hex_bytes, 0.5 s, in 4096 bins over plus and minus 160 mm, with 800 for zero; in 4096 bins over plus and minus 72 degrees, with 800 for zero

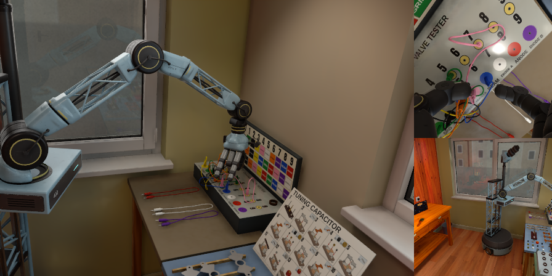R 180 691 1447, 4 99 -11, -48 -8 -88, 35, tips 0 -30 158, 30 123 158, 0 28 160, -30 125 157. Base. Camera 1631, 3 35 94, 100 -8 0

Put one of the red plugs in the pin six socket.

5749168448097FE73ED6C80083E8028008008008007BA7F8800800800800800800
